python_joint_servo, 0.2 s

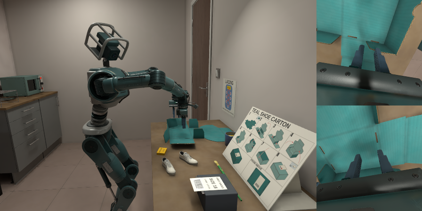R joints 98 21 -119 82 102 -62 61, 522 -94 88, 4 6 -100, -8 -99 -6, 40. L joints 98 23 -116 85 104 -65 -37, 500 88 101, -2 -7 -100, -100 9 1, 25. Torso joints 407. Base. Camera 296 -1334 507, 5 97 -22, 100 -6 -3
right.servo_j([1.716, 0.365, -2.080, 1.426, 1.786, -1.074, 1.065])
right.gripper.move(0.040)
left.servo_j([1.718, 0.394, -2.024, 1.484, 1.808, -1.141, -0.654])
left.gripper.move(0.025)
torso.move(0.407)
base.move(0.000, 0.000, 0.000)

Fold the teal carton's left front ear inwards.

right.servo_j([1.820, 0.541, -2.136, 1.707, 1.700, -0.993, 1.166])
right.gripper.move(0.004)
left.servo_j([1.676, 0.254, -2.032, 1.390, 1.783, -1.156, -0.591])
left.gripper.move(0.061)
torso.move(0.408)
